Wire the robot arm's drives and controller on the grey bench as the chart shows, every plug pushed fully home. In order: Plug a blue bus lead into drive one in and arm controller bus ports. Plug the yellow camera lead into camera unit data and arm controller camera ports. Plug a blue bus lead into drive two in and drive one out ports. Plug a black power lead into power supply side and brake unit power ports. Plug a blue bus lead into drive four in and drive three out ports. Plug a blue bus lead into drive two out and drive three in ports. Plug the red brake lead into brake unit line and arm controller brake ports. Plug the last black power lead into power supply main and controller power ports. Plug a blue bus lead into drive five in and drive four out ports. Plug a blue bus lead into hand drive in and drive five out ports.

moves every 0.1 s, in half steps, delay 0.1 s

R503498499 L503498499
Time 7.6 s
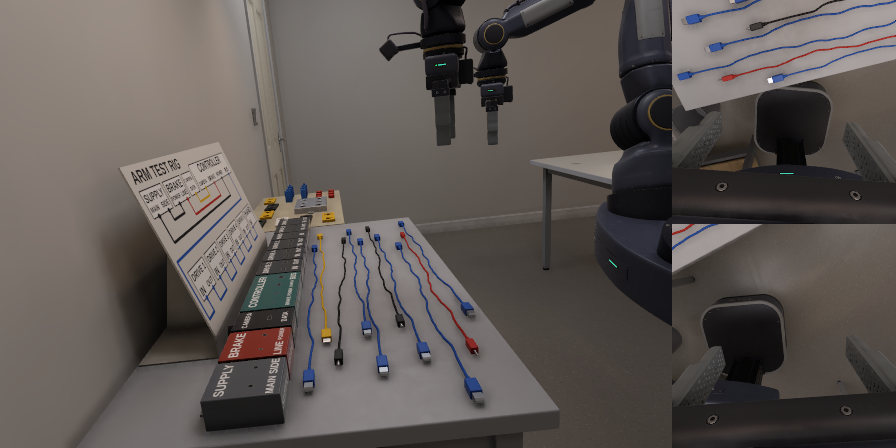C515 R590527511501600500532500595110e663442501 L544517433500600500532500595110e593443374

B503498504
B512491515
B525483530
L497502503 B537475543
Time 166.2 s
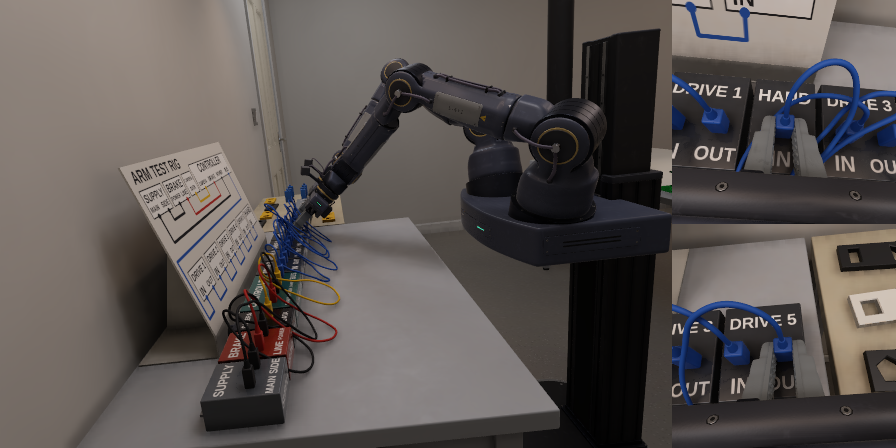C515 R459579598426567499498500600015e552479608 L460579551426567499498500600020e543491503

hold
hold
hold
hold
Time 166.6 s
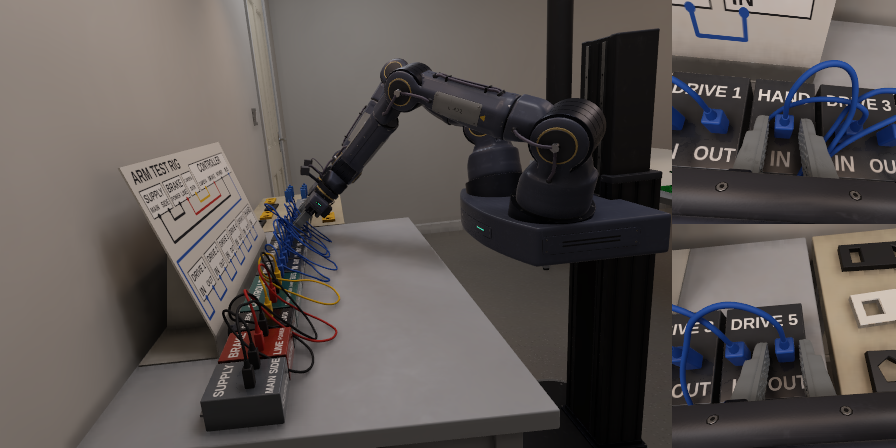C515 R459579598426567499498500600027e552479607 L460578551426567499499500600027e543491503

R511492499 L511494497
R521486499 L521488499
R540474500 L540474500
R555464499500500500533 L555462499500500500533
R572450498 L571448495e533438490
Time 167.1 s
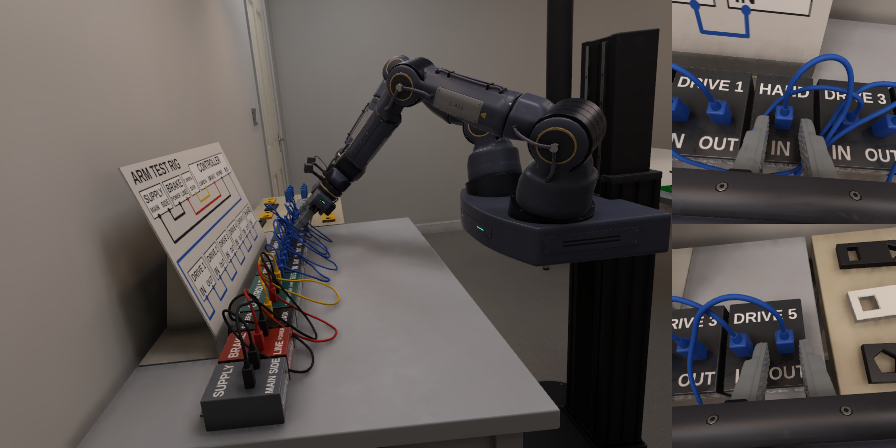C515 R465576599426567499499500600027e558474608 L465575551426567499499500600027e547484503

R582442495501500498500 L580442488
R576444485 L577444464501500498500
R561454473 L565454437
R542470461499500497500 L545470407
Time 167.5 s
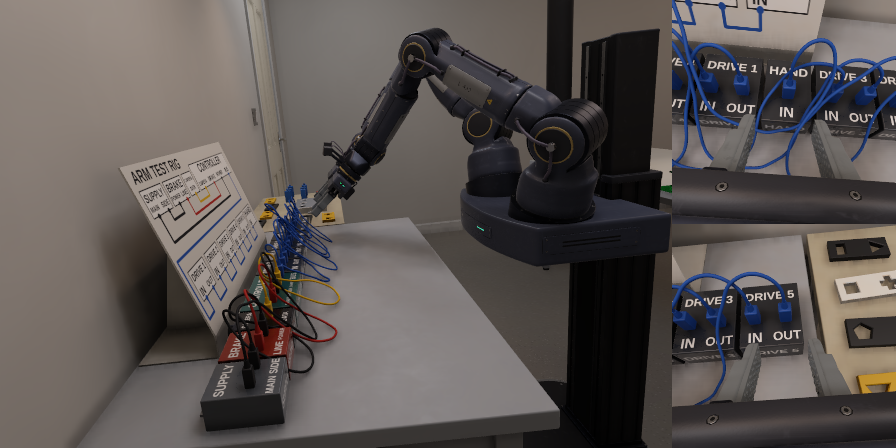C515 R480565597426568499499500600057e571462606 L480564546426568500499500600060e555468497

R532478454 L532480388499498497500
R527482450501500498500 L527484376
R525482447 L527484372
R525482447 L528484374501500498500
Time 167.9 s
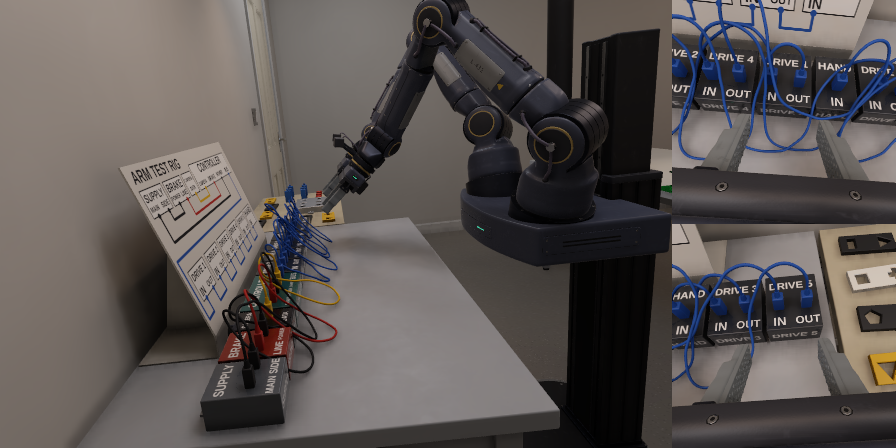C515 R486561587427569499499500600060e573455598 L487560524427568499499500600060e560457484

R527484450501500498500 L527484376
R527484450e510482476 L527484376
R525484449e510484476 L525486376
R525482449e509482473 L526484374499498497500
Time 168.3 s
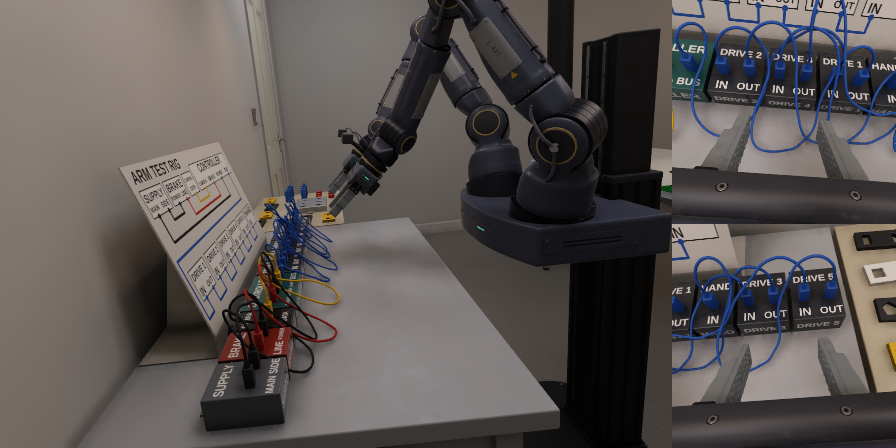C515 R491557577428569499499500600060e575451593 L492557499427569500499499600060e564449467

R525482447501498498500 L527484372
R525482449 L527484378
R525484447 L528484374501500498500
R525484449 L527484376
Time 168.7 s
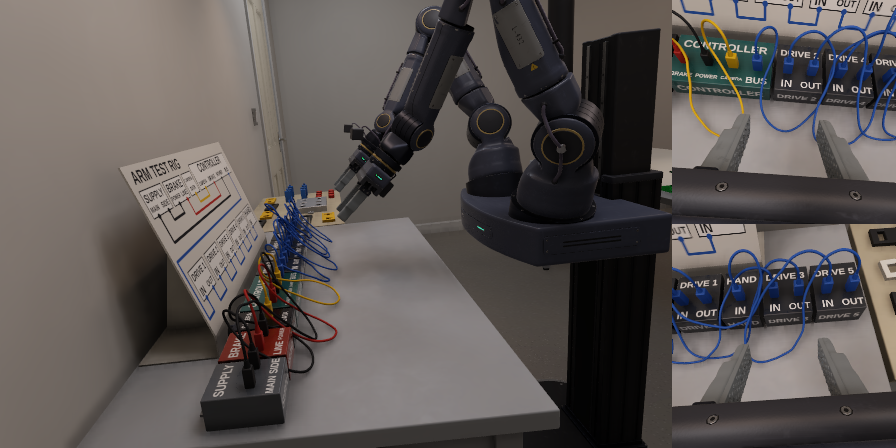C515 R496554567428570499498500600060e577447587 L497554473428570499498500600060e572445447

R527484450 L528484374
R526482452499500497500 L526486380
R522484457 L525486390
R517488466 L519488416499500497500e551502451
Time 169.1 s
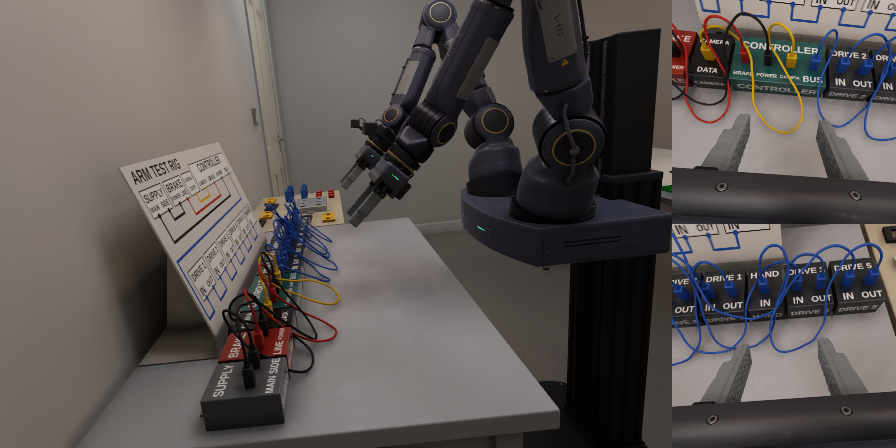C515 R501551557429570499498500600060e580445582 L502551448429570499499499600060e585444430

R513494479 L513492445
R507496490 L505494472
hold
hold
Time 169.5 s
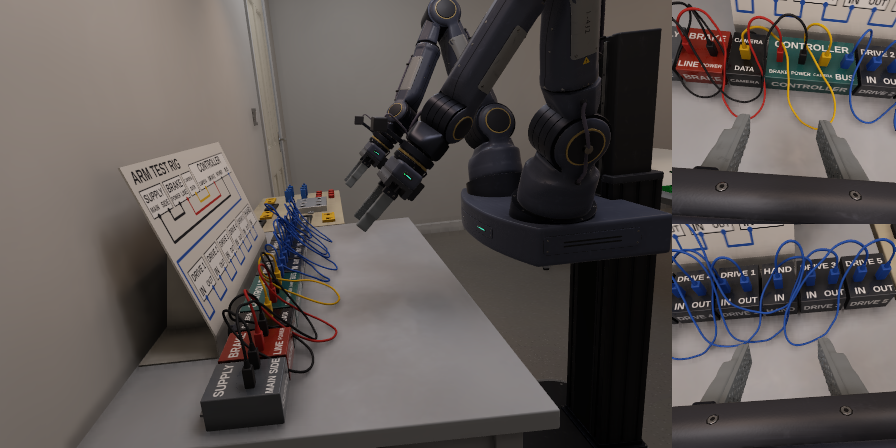C515 R503550553429571499498500600060e580444581 L504549438430571499499500600060e589444426

L504500501
hold
hold
hold
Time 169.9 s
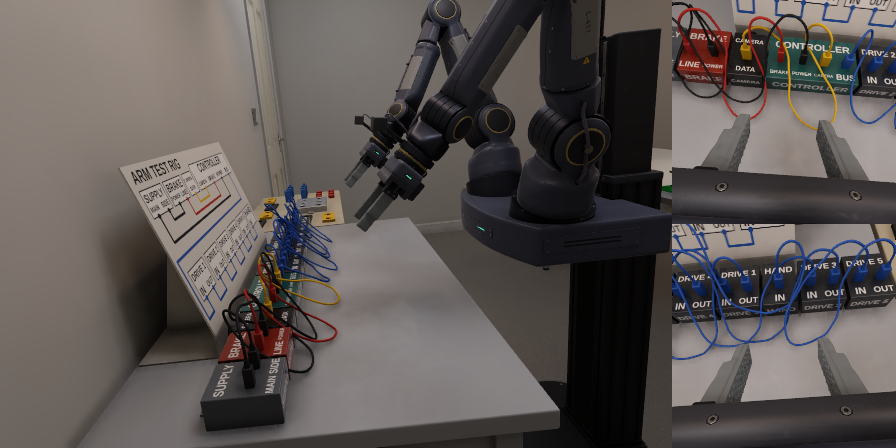C515 R503550553429571498498500600060e580444581 L504549438430571499499500600060e589444426

hold
L499500502
R500500500
hold
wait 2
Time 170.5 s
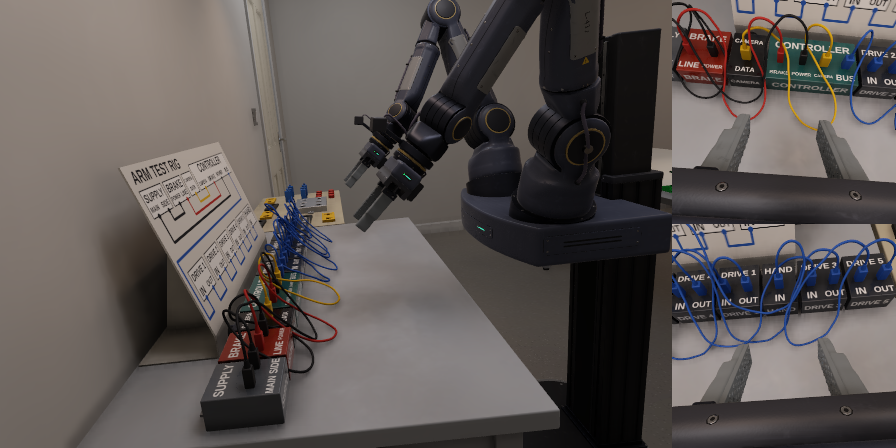C515 R502550553429571498498500600060e580444581 L504550438430571499499500600060e589444426

hold
hold
L502498501
hold
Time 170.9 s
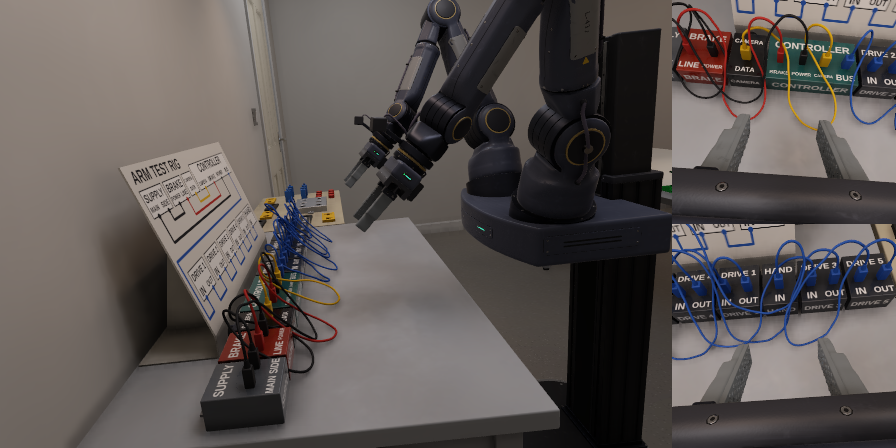C515 R502550553429571498498500600060e580444581 L504550438430571499499500600060e589444426

hold
hold
hold
hold
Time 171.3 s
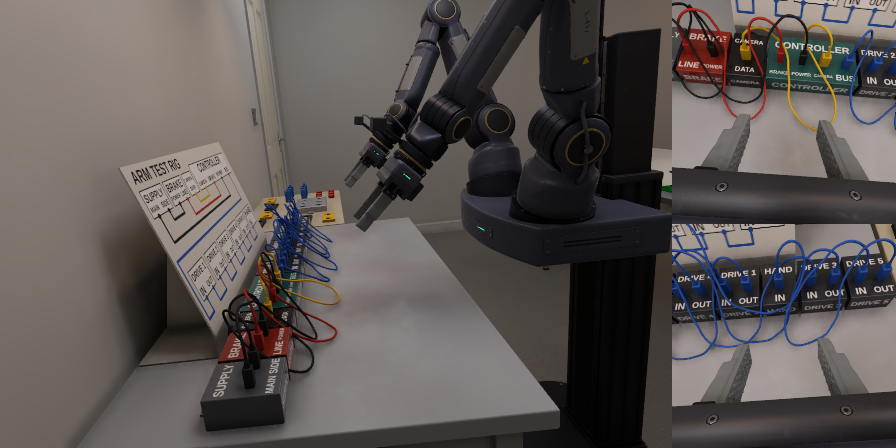C515 R502550553429571498498500600060e580444581 L504549438430571499499500600060e589444426

done
